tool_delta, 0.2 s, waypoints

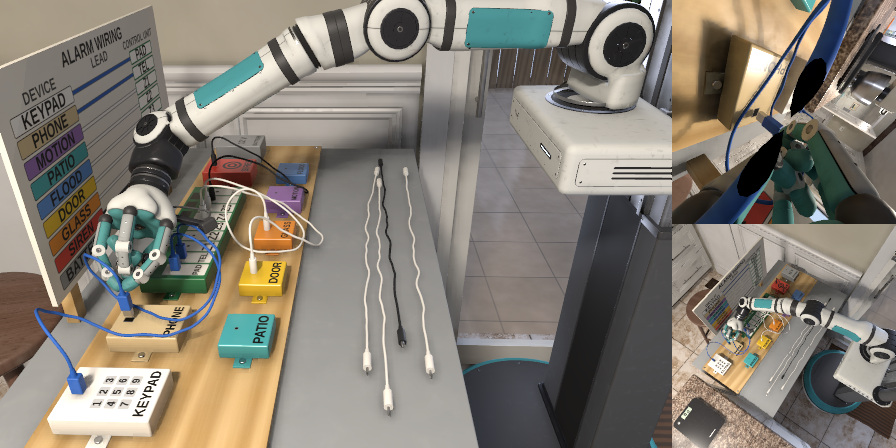R -302 440 619, -7 54 -84, -53 -74 -42, 16, tips 0 32 88, 5 -3 142, -4 -9 126, -6 3 143, 18 4 104. Base. Camera 1377, -1 49 87, 100 1 0

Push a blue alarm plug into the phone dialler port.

R499500502499500500504t500496513i488506491m492493486r510492492l502502491 B500500500
